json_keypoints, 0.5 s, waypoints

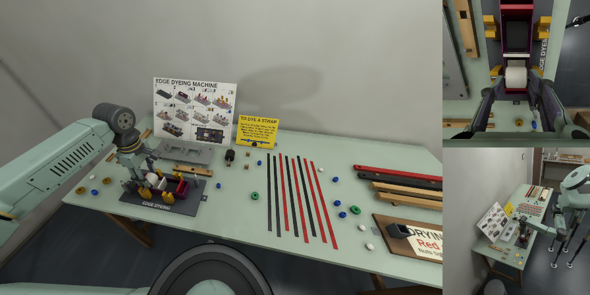R 604 201 88, 0 0 -100, -94 35 0, 48. Base. Camera 237 -12 552, 71 -11 -70, -15 -99 0
{"arm": {"points": [604.2, 201.7, 208.1, 636.5, 189.6, 88.2, 572.4, 213.2, 88.0]}, "base": [0.0, 0.0, 0.000]}

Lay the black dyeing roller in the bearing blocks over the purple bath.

{"arm": {"points": [609.3, 186.0, 236.9, 647.3, 172.0, 117.1, 572.0, 199.7, 116.8]}}
